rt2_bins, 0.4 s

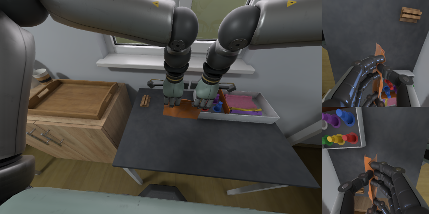R 486 -132 206, 13 0 -99, -99 0 -13, 0, tips 0 -13 143, 23 -1 143, 0 3 147, -23 -7 143. L 485 -11 206, 13 1 -99, 99 -1 13, 0, tips 0 13 142, 23 10 142, 0 -3 146, -23 7 143. Base. Head 5 48. Camera 133 6 569, 66 6 -75, 9 -100 0

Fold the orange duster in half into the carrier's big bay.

0 128 129 128 128 128 128 255 128 128 128 128 128 128 128 128 128 128 128 128 128 130 128 128 128 128 255 128 128 128 128 128 128 128 128 128 128 128 128 128 103 128 128 128
